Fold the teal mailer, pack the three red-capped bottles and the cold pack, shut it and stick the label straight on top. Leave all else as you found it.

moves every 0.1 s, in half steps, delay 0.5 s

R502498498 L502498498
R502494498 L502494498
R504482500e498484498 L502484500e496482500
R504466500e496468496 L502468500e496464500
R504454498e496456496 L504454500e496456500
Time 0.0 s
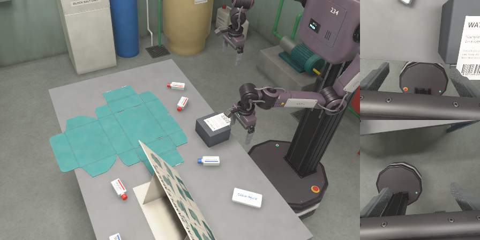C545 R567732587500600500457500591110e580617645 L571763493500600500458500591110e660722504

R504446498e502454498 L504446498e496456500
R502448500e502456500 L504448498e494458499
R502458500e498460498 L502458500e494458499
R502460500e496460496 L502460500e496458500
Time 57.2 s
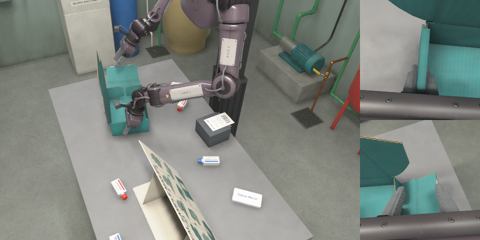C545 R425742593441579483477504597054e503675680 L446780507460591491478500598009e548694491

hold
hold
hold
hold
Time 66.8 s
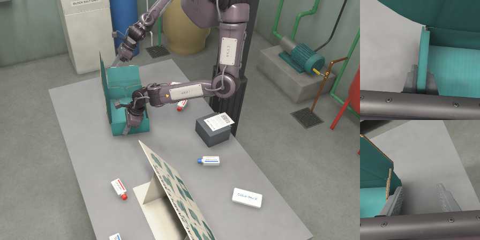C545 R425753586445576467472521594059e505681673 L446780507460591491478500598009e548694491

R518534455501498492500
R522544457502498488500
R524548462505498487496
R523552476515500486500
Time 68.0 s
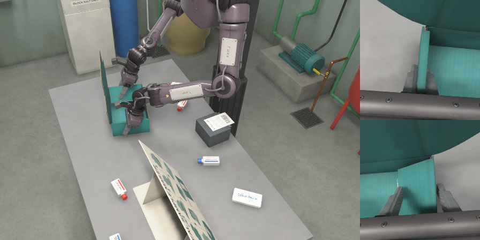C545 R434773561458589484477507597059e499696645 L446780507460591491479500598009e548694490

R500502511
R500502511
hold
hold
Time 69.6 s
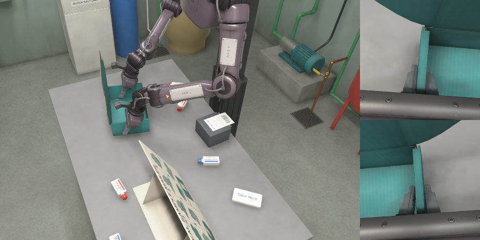C545 R434776567459591491479500598014e497696646 L446780507459591493479498598009e549694490

R503504499
hold
hold
hold
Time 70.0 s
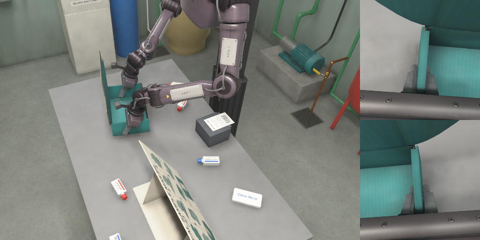C545 R434778567458591492479499598011e497696645 L446780507460591492479499598009e548694490

R503498499500500500516
hold
R503498499
hold
R501498503500500500480
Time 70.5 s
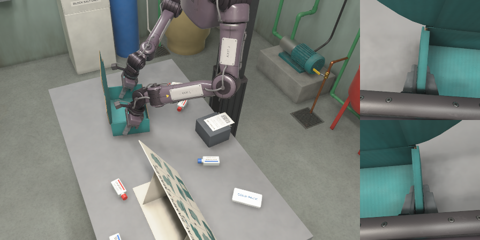C545 R434778567459591491479500598010e497696645 L446780507460591491479500598009e548694490

R501500503
hold
hold
hold
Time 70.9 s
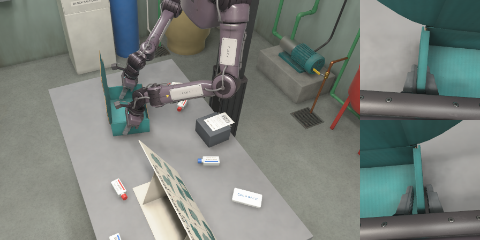C545 R434778566459591491479500598026e497696645 L446780507460591491479500598009e548694490

hold
hold
hold
R503504499
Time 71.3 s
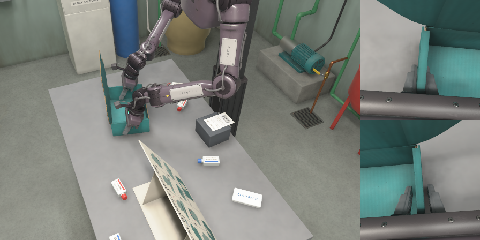C545 R434778567459591491479500598021e497696645 L446780507460591491479500598009e548694490

R503510499
R503518497
R503526497
R503532497
R503534497500500500504
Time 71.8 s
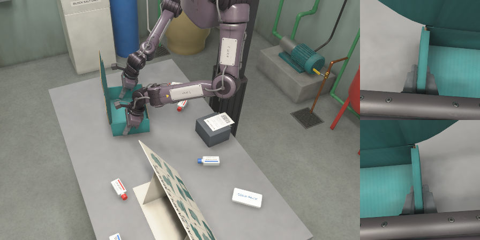C545 R434778567459591491479500598009e497696645 L446780506460591491478500598009e548694490

R503534499
R503534499499500502510
hold
hold
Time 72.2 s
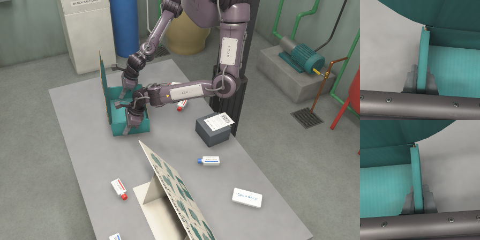C545 R434779567459591492479500598009e497696644 L446780506460591491478500598009e548694491

hold
hold
R499530504504500506500
R497530508510500508500
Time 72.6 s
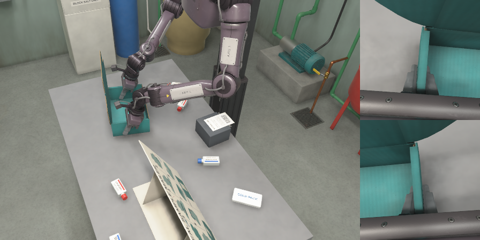C545 R434780567460591492479500598018e497696643 L446780506460591491478500598009e547694491

R497534509511502510500
R497536509511502510500
R497538508
hold
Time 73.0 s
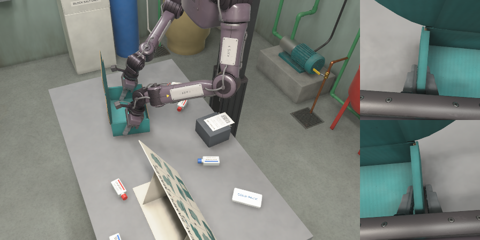C545 R434780566461592491478500598019e497697643 L446780506460591491478500598009e548694491

hold
R498534506504502508510 L499502502499500502515
R497518501500502506500
R499500497494502506513 L499500502501500503520
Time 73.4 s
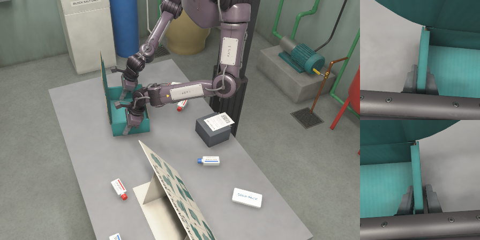C545 R434780567460592496478494597019e495696642 L446780506460591491478500598009e547694491

R502478494491502507500 L501484503
R508454496492502506513 L504462501499500502513
R520434503 L518438504
R531424509499500504503 L532422507499500502505
R537418509499500502500 L541412510
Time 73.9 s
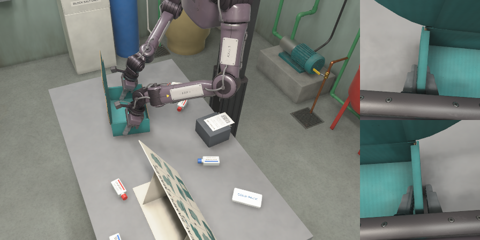C545 R434780567461592496478495597019e496697643 L446780506460591491478500598013e548694490

R535422508 L540414508
R521454505 L524448504
L506484502
R498500499
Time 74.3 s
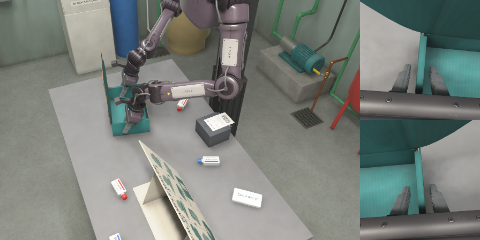C545 R436769567459591491479500598037e498694650 L448770507459591491478500598038e555693488

hold
hold
hold
R503498503 L506500502
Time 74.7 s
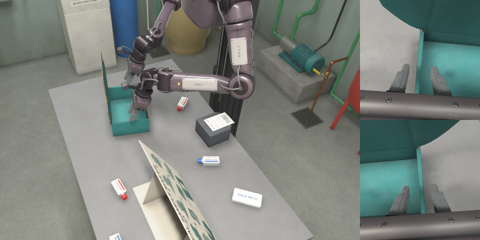C545 R443756568459591491479500598037e496692655 L455756509459591491478500598038e562691487

hold
L501500503
hold
hold
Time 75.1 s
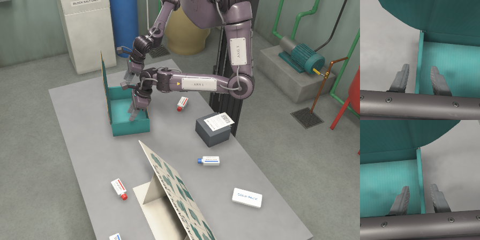C545 R442756568459591491479500598037e496692655 L454756508459591491478500598038e562691487

hold
R562498524500508487507 L549498469507490487505
R619498548500516477514 L595496434513482475510
R641496556501520473500 L619496421514484477500e566512585
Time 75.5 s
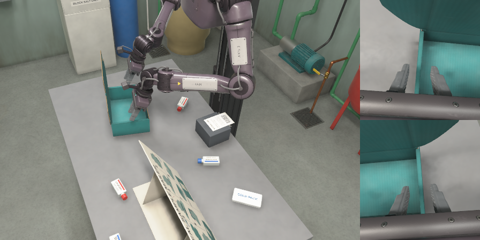C545 R442756568459591491479500598037e496692655 L454756509459591491478500598038e562691487

R642496554504520472521 L623500420515488486515e556502570
R638500553504520472500 L621502420515494495500
R636504552502520471507 L618502418514500503513
R635516552502520471500 L616502418511504510500e582454503
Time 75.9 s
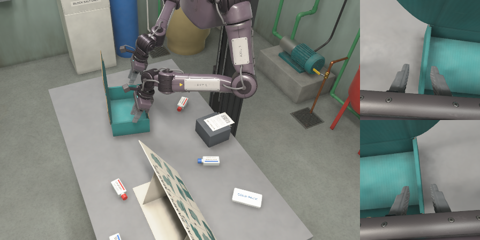C545 R454756573467594493485501599037e500690660 L463755502468594493472497596038e569693495

R625524548503518473500 L615502420509508516505e583446506
R580518530502512484500 L616504422505514521500e574444507
R528506512 L614506423501520526505
L610506422497522527500
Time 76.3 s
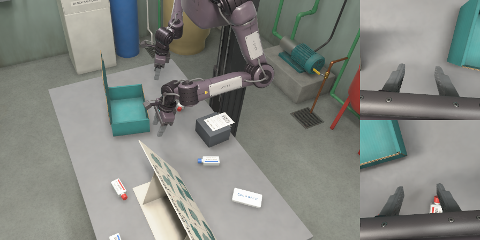C545 R485756585487599498500502600065e510684670 L490755484472596503467488594058e584689504

L608506421496524524505
L610506422493526519500
L610506422488528515505
L612506423485528507500
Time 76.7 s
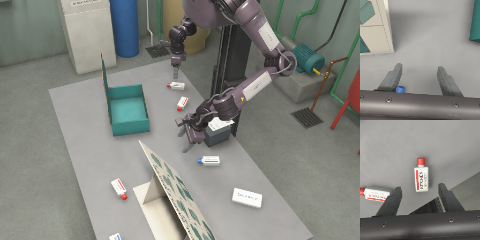C545 R503759592500600500509500600065e525679673 L516756467458590511480479596068e600677506

L612506423484528498505
L611506425481526487500
L611506425478524478505
L612506423478522467500
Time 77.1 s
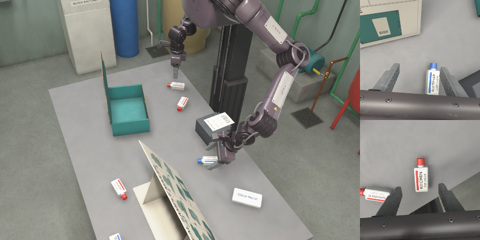C545 R502759592500600500509500600065e524679673 L541758449447583516502483598078e606668498

L604506428480518461500
L564502457487510472500
L521500488
hold
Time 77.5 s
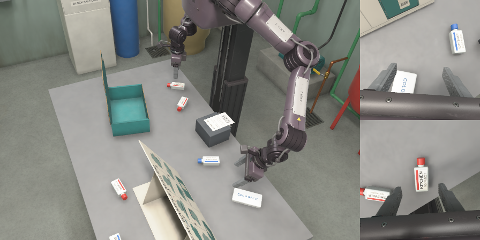C545 R503759592500600500509500600065e525679673 L566759432456589514521495598088e606658484

hold
hold
L499500502
R496502501 L495500502
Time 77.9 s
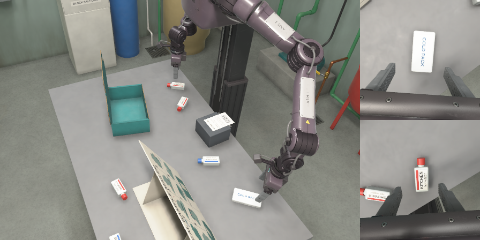C545 R503759592500600500509500600065e525679673 L580760421475596508529500596088e605653478

hold
hold
hold
R507540505500502500500e523502489 L489536513500498500500
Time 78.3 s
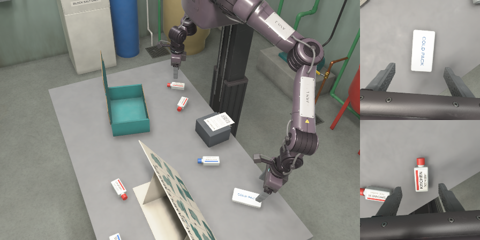C545 R503759592500600500509500600065e525679673 L580760422475597508529500596088e605653478

R515576505500506500500 L480572521
R516582503500506500500 L477578517
R509570503500504500500 L479568512
R503556503 L484554509
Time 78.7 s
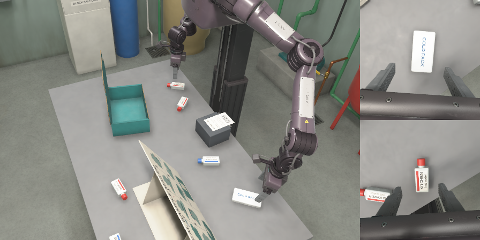C545 R502760592500600500509500600065e525679672 L580760422475597508529500596088e605653478

R501542503 L487538506
R499522502 L494518504
hold
hold
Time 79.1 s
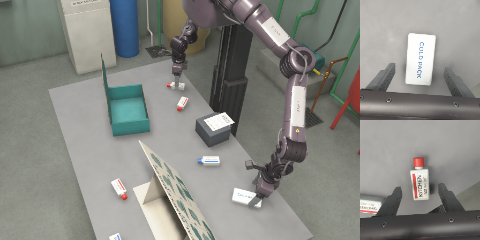C545 R505776592500600501513499599065e534681666 L575776425475596508528499596088e598662477

R499500502498500499466 L500498500498498499466
R499500502
R499500502500500500500 L499498502500500500500
hold
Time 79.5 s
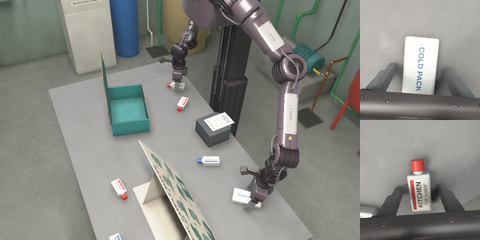C545 R505782592500600501513499599065e536682663 L574782426475597508528500596088e595665476

hold
hold
hold
hold
